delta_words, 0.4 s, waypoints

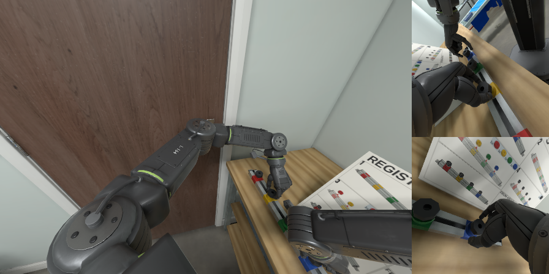R 302 491 122, 0 100 0, 99 0 -12, 30, tips 13 10 104, 13 69 105, 5 36 62, -8 34 55, -18 33 50. L 262 490 319, 1 100 -1, -17 1 99, 14, tips 19 -21 104, 12 -59 105, 6 -37 53, -8 -35 47, -18 -35 43. Base. Camera 544, 0 57 82, 100 0 0

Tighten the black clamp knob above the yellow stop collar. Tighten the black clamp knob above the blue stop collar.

R right 0 tipaway 0 open 1t500500500i500500500m500501499r500500500l500499499 L left 1 near 1 ccw 1 open 5t500504500i500496500m500500500r500502501l501501501 B500500500
